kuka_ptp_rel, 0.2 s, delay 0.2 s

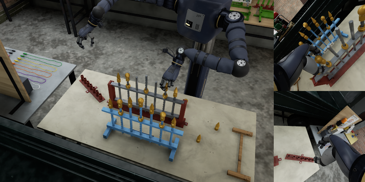R joints 110 55 -113 79 -107 62 -125, 661 -421 424, 0 0 -100, 90 -43 0, 40, tips 15 19 124, 24 74 125, 6 74 125, -10 41 66, -22 40 59. L joints 73 38 -88 120 34 -87 87, 511 103 299, 6 1 -100, -100 -7 -6, 40, tips 15 -19 124, 24 -74 125, 6 -75 125, -10 -41 65, -21 -39 59. Torso joints 852. Base. Camera 1344 648 1252, -51 -48 -71, -68 74 -1

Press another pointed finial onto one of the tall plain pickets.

R: PTP_REL {A1 -0.02, A2 -0.10, A3 0.00, A4 -0.08, A5 0.01, A6 0.01, A7 0.01}
R: GRIP(40.1)
L: PTP_REL {A1 1.76, A2 0.53, A3 2.14, A4 0.80, A5 2.79, A6 -1.85, A7 -0.88}
L: GRIP(34.7)
L: SET_thumb({thumb_x 0.0, thumb_y -0.2, thumb_z 0.0})
L: SET_index({index_x 0.0, index_y 0.2, index_z 0.0})
L: SET_middle({middle_x 0.0, middle_y 0.2, middle_z 0.0})
